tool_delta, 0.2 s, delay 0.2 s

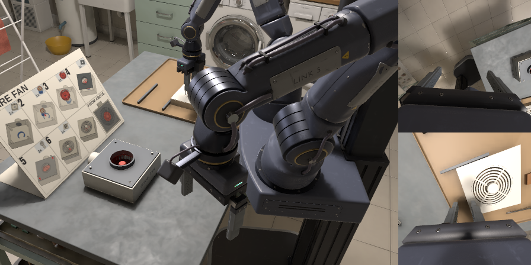R -6 693 1176, -1 100 -1, 60 1 80, 30. L 34 483 410, 0 100 0, -64 0 77, 110. Base. Camera 805, 2 61 79, 100 -4 0

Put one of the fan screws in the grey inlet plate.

R515599500500500464500 L500500500500500500500 B500500500
